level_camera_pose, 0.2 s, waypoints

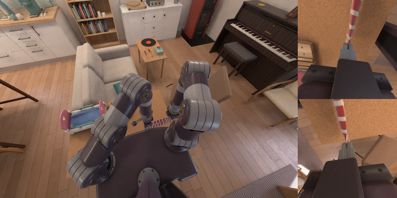R 172 770 303, 0 100 -1, -30 1 95, 2. L -18 770 245, -1 100 -1, 29 0 -96, 2. Base. Camera 937, 0 85 52, 100 0 0
R543693326500600499470501595002 L495693311499600499529500404002 B500500500

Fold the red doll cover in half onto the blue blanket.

R543693326500600499470501595001 L495693311499600499529499404002
